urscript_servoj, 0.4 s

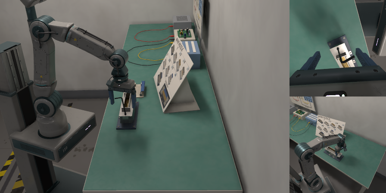R joints -16 3 -3 114 0 63 99, 436 87 141, 0 0 -100, -100 -6 0, 100. Torso joints 362. Base. Camera 1124 -1031 909, -40 78 -49, 90 43 -5
servoj([-0.2797, 0.0500, -0.0561, 1.9916, 0.0061, 1.1010, 1.7291])
rq_move(24)
set_torso([0.362])
set_base([0.000, 0.000, 0.0000])

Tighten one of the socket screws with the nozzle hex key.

servoj([-0.2453, 0.0767, -0.0102, 1.9606, 0.0038, 1.1040, 0.7816])
set_base([0.000, 0.000, -0.0001])
